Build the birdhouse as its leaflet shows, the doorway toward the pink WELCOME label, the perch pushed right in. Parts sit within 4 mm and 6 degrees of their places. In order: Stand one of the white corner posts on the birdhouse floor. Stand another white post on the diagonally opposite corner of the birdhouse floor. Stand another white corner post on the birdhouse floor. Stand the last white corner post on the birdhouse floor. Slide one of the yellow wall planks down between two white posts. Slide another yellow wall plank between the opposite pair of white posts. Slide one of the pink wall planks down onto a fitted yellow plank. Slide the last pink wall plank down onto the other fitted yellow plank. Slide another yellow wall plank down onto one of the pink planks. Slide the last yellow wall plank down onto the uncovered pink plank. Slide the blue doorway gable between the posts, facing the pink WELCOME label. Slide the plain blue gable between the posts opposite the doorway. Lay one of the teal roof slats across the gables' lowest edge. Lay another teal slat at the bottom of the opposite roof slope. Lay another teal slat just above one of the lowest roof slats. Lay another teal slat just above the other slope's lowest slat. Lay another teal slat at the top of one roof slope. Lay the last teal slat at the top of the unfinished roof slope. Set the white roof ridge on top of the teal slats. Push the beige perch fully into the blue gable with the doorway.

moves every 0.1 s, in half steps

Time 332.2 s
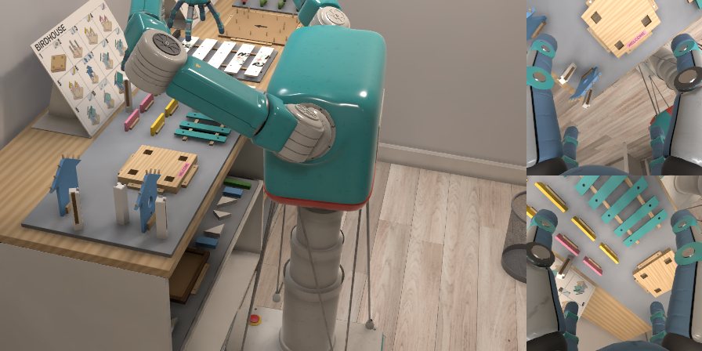C535 R460695702501600499480500402126t500427623i572500623m500572623r428500623e515650748 L443686619500600501519499598126t500573623i573500623m500427623r427500623e455647549

R503498499 L503498499
hold
R503498495496498500500
R504502484491492500500
R505506473485488499500
R506508465479484498500e501504503
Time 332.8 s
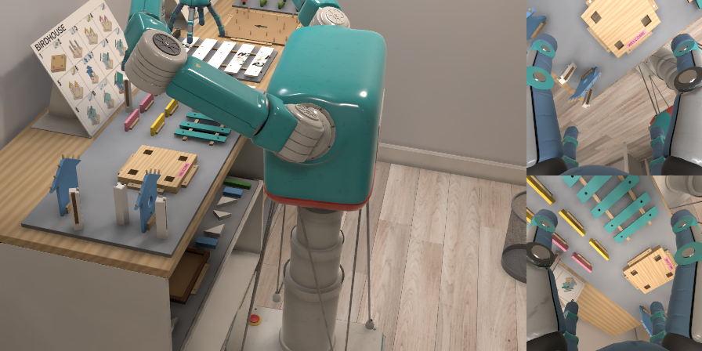C535 R461696698502600491486491401126t500427623i572500623m500572623r428500623e515651748 L443686619500600501519499598126t500573623i573500623m500427623r427500623e455647549

R508506457471482496500e503504504
R511504447465478498500e502508505
R511502438460476500500e501512507
R510496431452476502500e501512507
R508488428445478506500e502514510
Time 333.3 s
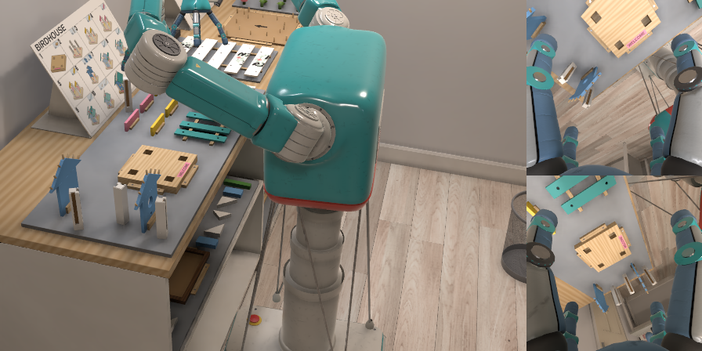C535 R463697681507589456506456411126t500427623i572500623m500572623r428500623e515653750 L443686619500600501519499598126t500573623i573500623m500427623r427500623e455647549

R504480426442482509500e504516511
R500470426440486512500e502518510
R491460428435492517500e504518511
R480452438435502521500e505518512
R466448451437512522500e505520512
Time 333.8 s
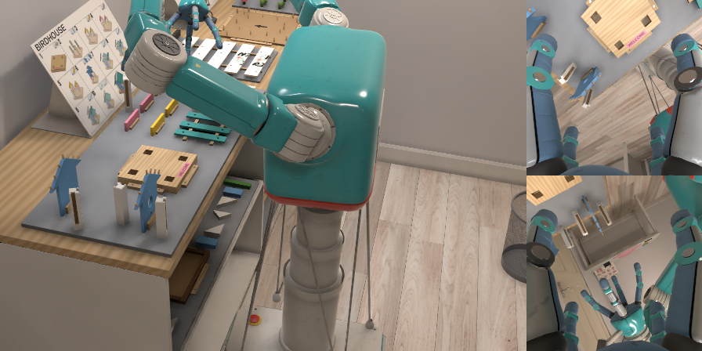C535 R460686662499552415522417449126t500427623i572500623m500572623r428500623e516657752 L443686619500600501519499598126t500573623i573500623m500427623r427500623e455647549

R451446468441522524500e504522511
R436448485449534526500e505520512
R424456504456544525500e505520512
R413468525467552521500e505520512
R407484547478560516500e506518510
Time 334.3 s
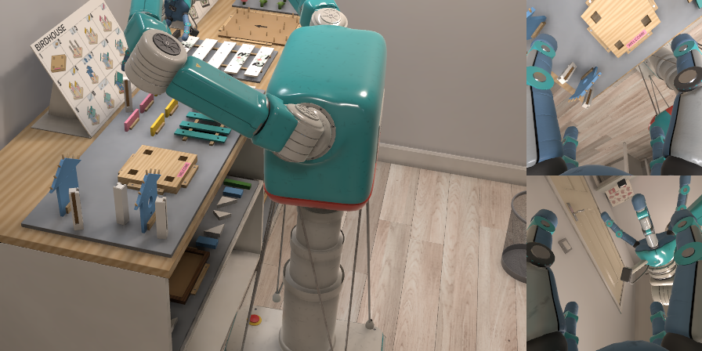C535 R441675661463515408528407474126t500427623i572500623m500572623r428500623e517662755 L443686619500600501519499598126t500573623i573500623m500427623r427500623e455647549

R407500563491564513500e508518511
R415520576504566504500
R424536587515564497500e504514506
R440550593524560488500e504512506
R459566594533554479500e504512506
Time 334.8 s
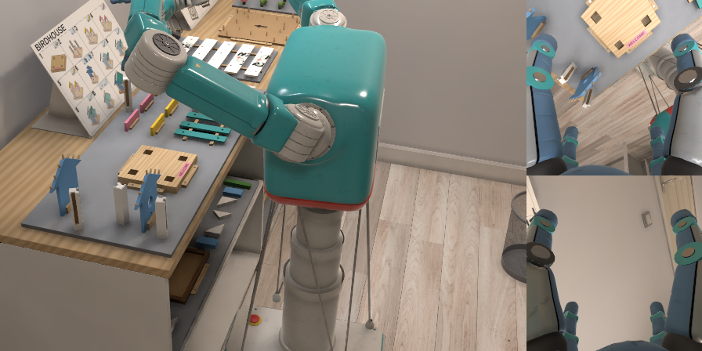C535 R417685685417523449505412453126t500427623i572500623m500572623r428500623e518665757 L443686619500600501519499598126t500573623i573500623m500427623r427500623e455647549

R481572591540546471500e501508503
R499576585541536463500e501508503
R517574576541526458500e499506502
R534568565541516456500e498502499
R547556553540506453500e498500499
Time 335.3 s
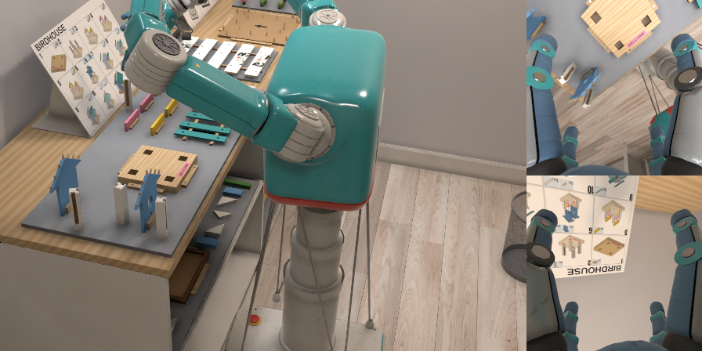C535 R421706707425565486463442427126t500427623i572500623m500572623r428500623e518667758 L443686619500600501519499598126t500573623i573500623m500427623r427500623e455647549

R556546544534498450500e496500498
R561534535530492450500e496498498
R565524526527486451500e495498497
R567512518521482455500e496500498
R565504513517480457500e496498498
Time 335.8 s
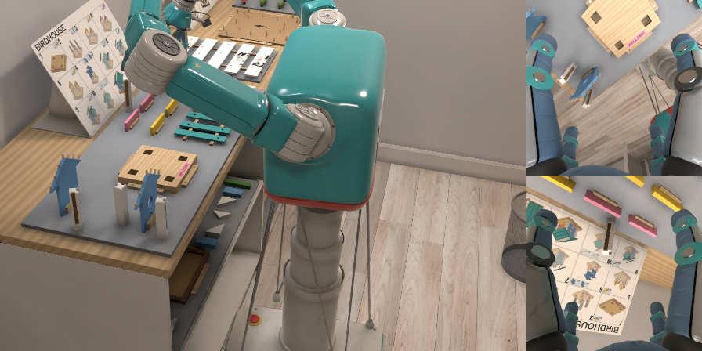C535 R439714715461592498456480413126t500427623i572500623m500572623r428500623e518667757 L443686619500600501519499598126t500573623i573500623m500427623r427500623e455647549

R562498511514478460500e493500496
R555492506509476464500
R552490504506478467500
R546484503503480472500
R539486502503482477500
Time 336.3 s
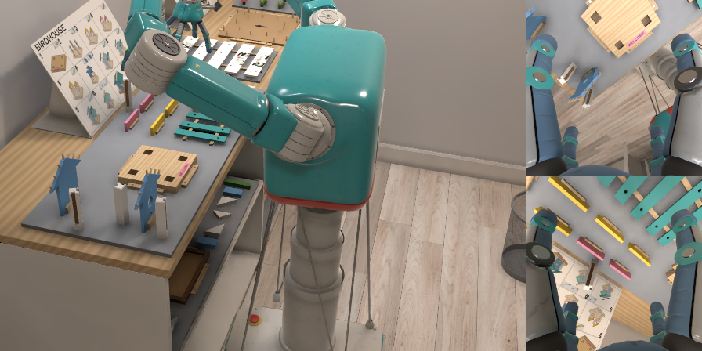C535 R452713716489599499470496405126t500427623i572500623m500572623r428500623e517666757 L443686619500600501519499598126t500573623i573500623m500427623r427500623e455647549

R533486501503484481500
R525488499500488487500
R516492499500492491500
R511494501501496494500
R504496500499498497500
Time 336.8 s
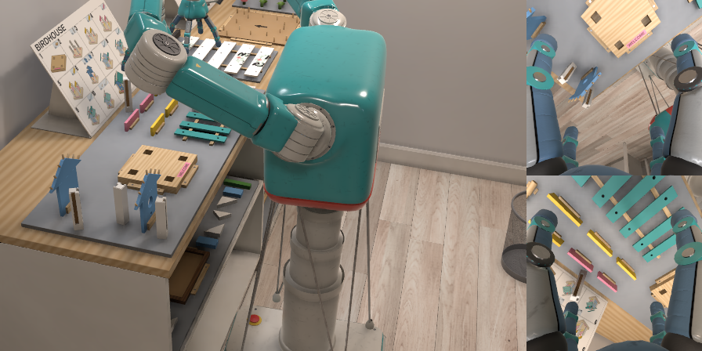C535 R458711716501600500480500402126t500427623i572500623m500572623r428500623e517665756 L443686619500600501519499598126t500573623i573500623m500427623r427500623e455647549

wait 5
R503496499
hold
hold
hold
B499500500
B493500500
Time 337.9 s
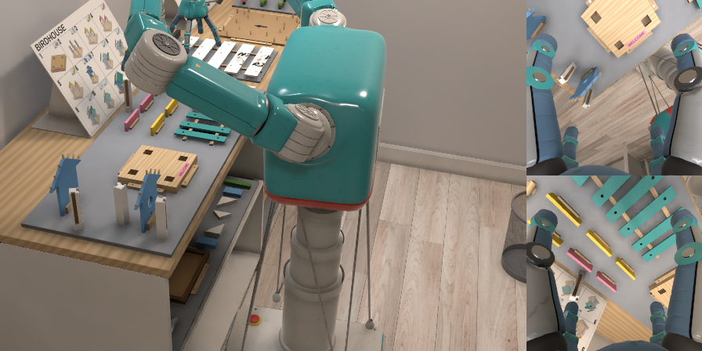C535 R458711716501600499480499402126t500427623i572500623m500572623r428500623e517665756 L443686619500600501519499598126t500573623i573500623m500427623r427500623e455647549

R504496500 L503496499 B482500500
B471500500
B461500500
B452500500
B445500500
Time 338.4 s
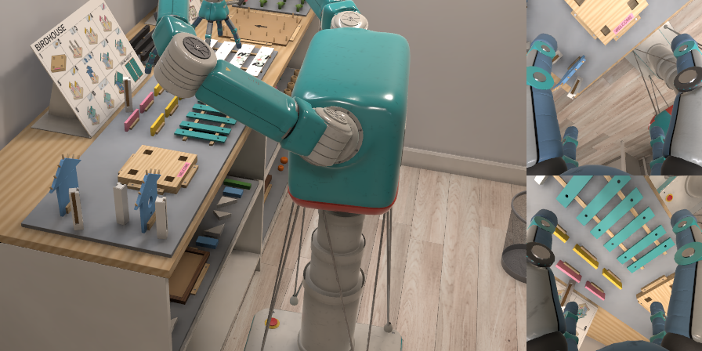C535 R472710713501600499480499402126t500427623i572500623m500572623r428500623e534665753 L457686617500600501519499598126t500573623i573500623m500427623r427500623e472647546

B439500500
B435500500
B432500501
B433500501
B436500501
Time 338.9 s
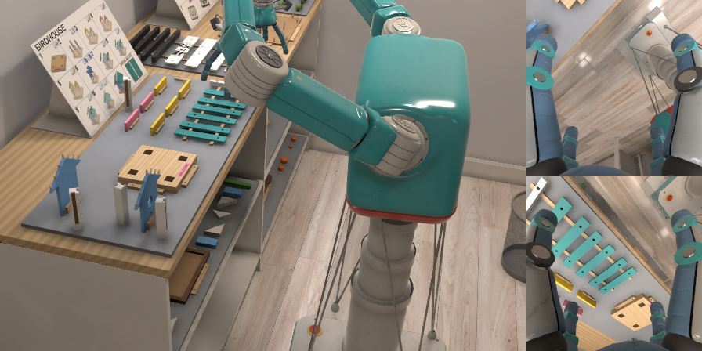C535 R509710706501600499480499402126t500427623i572500623m500572623r428500623e568665746 L494686609500600501519499598126t500573623i573500623m500427623r427500623e505647539

R500498500 B440500501
B447500501
B454500501
B464500501
B476500501
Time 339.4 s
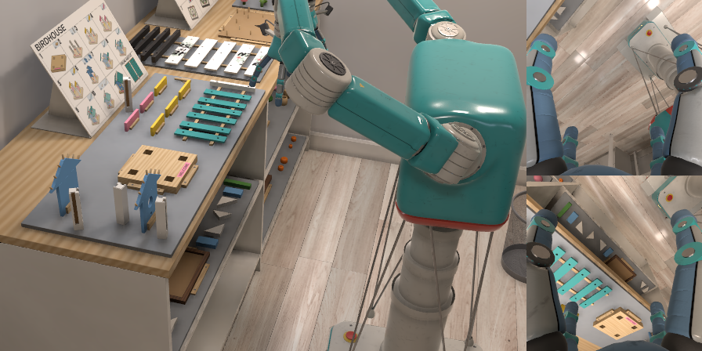C535 R533710701501600499480499402126t500427623i572500623m500572623r428500623e594665741 L518686604500600501519499598126t500573623i573500623m500427623r427500623e531647534

B487500501
B498500505
B508500515
B516500529
R497498496 B524501543
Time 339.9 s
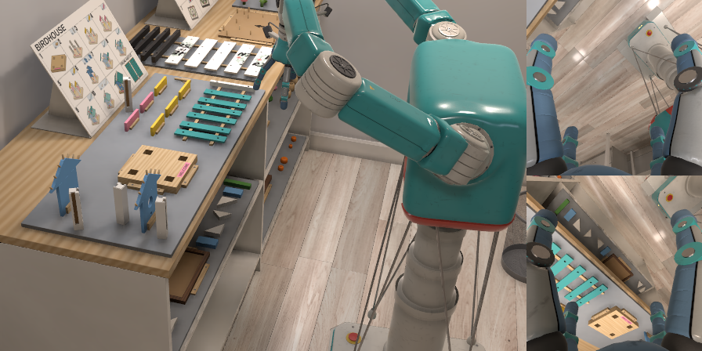C535 R533710699501600499483499402126t500427623i572500623m500572623r428500623e588665740 L521686601500600501516499599126t500573623i573500623m500427623r427500623e534647530

B531503555
L495500497 B536504563
R498498499 B540505565
L501498498 B541507561
B540509556
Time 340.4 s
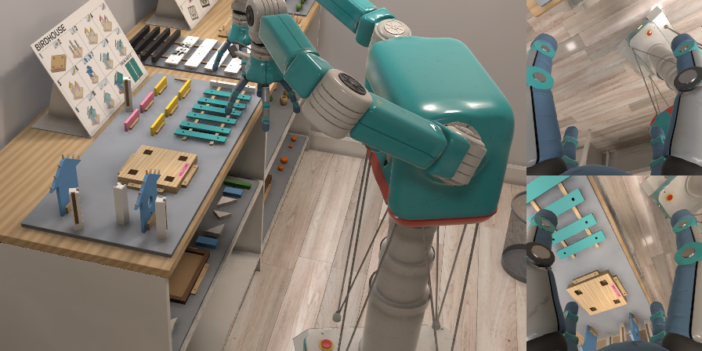C535 R494710675501600499508499400126t500427623i572500623m500572623r428500623e533665728 L506686578500600501491499600126t500573623i573500623m500427623r427500623e538647512

B539512548
B535513539
B530515528
R505496503 B524516515
R506496505 L504496504 B517518502
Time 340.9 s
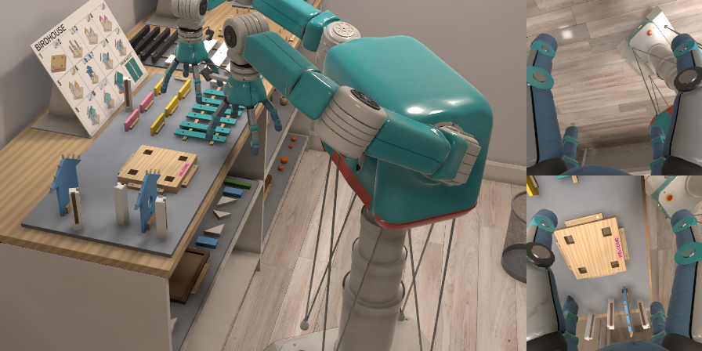C535 R461711645501600500531499405126t500427623i572500623m500572623r428500623e492665710 L496686553500600501467499595126t500573623i573500623m500427623r427500623e542647499

R505496503 B510519489
hold
R505496503
hold
hold
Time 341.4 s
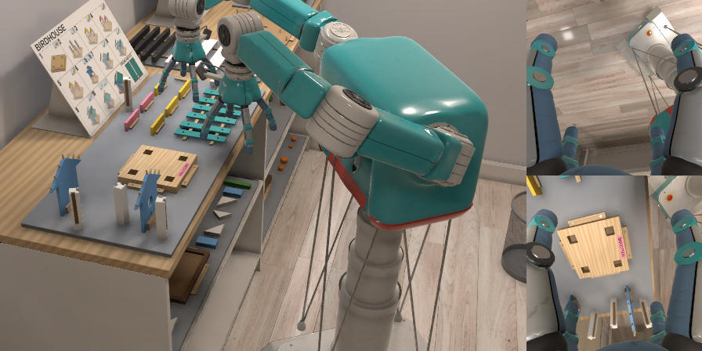C535 R461710647501600499530499404126t500427623i572500623m500572623r428500623e493665711 L494686555500600501469499595126t500573623i573500623m500427623r427500623e538647499

hold
hold
B502500497
B506500488
B514499475
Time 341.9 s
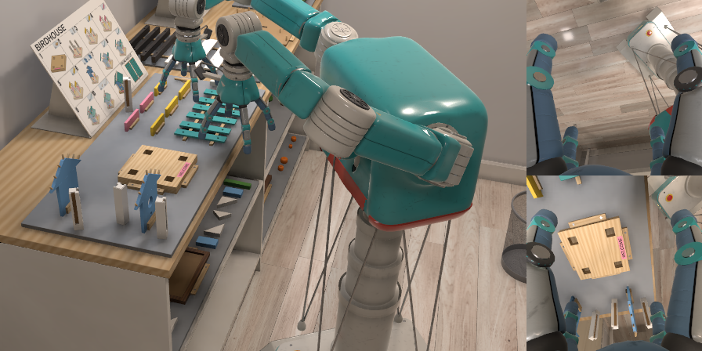C535 R461710648501600499529499404126t500427623i572500623m500572623r428500623e493665711 L493686555500600501470499595126t500573623i573500623m500427623r427500623e537647499

L499498502 B521499458
R498500504 B526498439
L498498504 B531496427
B536493422
L499498502 B538491425
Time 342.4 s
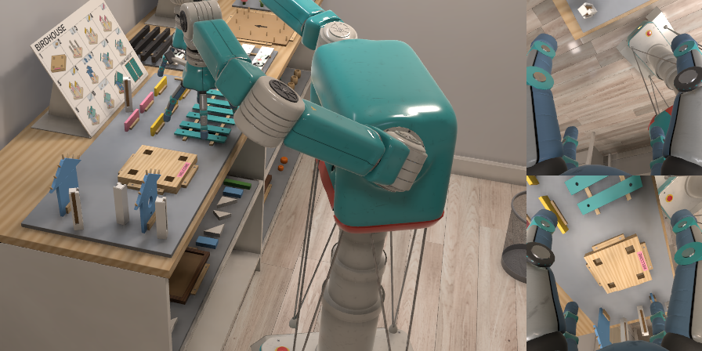C535 R459710665501600499512499401126t500427623i572500623m500572623r428500623e504665723 L475686568500600501487499599126t500573623i573500623m500427623r427500623e502647507

R499498502 B538489431
R502496501 B538487442
B536484454
B532483460
B527481466
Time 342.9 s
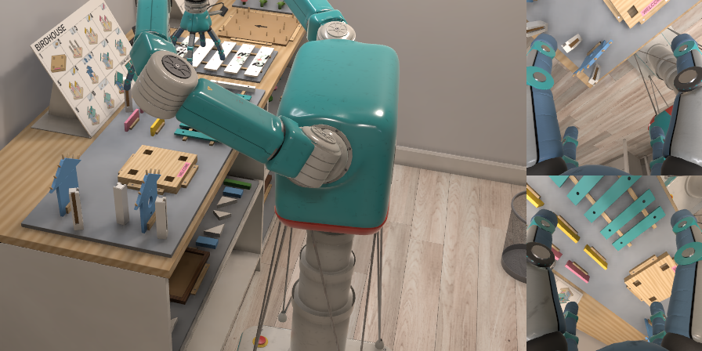C535 R462710695501600499480499402126t500427623i572500623m500572623r428500623e522665736 L446686599500600501519499598126t500573623i573500623m500427623r427500623e458647529

B521479479
B514478492
R502496496 B507476505
L506496496
hold
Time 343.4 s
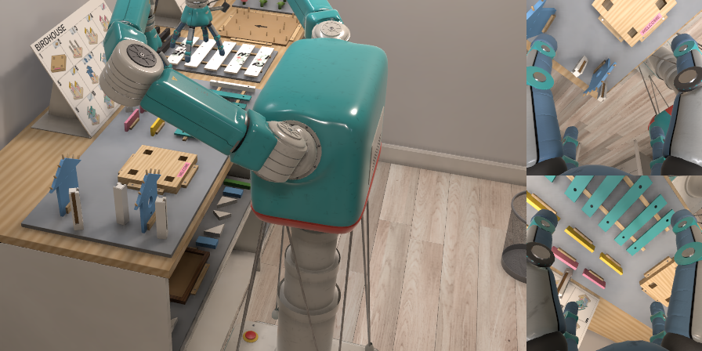C535 R461711702501600499474499404126t500427623i572500623m500572623r428500623e522665738 L439686606500600501525499597126t500573623i573500623m500427623r427500623e447647535

hold
hold
hold
hold
hold
